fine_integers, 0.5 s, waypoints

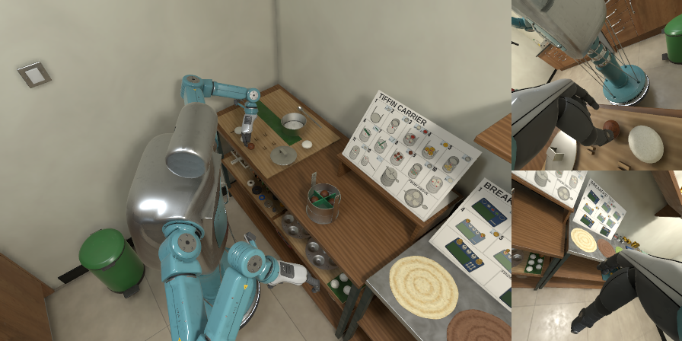R 401 -314 1051, 0 0 -100, 100 0 0, 96, tips 15 -12 123, 21 106 124, 4 106 125. L 214 504 822, -1 3 -100, 17 98 3, 31, tips 15 -15 124, 15 -79 126, 7 -43 74. Base. Camera 390 -668 1947, -9 65 -75, 100 4 -9
40078,-31390,105124,22228,22196,35,9600,1503,-1205,12307,2121,10566,12424,405,10634,12532,21373,50443,82237,-2718,-31207,-450,3086,1547,-1525,12447,1525,-7899,12556,660,-4325,7382,0,0,0

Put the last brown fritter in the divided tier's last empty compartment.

40090,-31301,105147,22222,22185,9,9600,1500,-1198,12309,2123,10560,12426,403,10630,12534,22182,50864,77811,-2720,-31203,-413,3086,1556,-1503,12447,1528,-7910,12555,660,-4326,7393,66,146,0
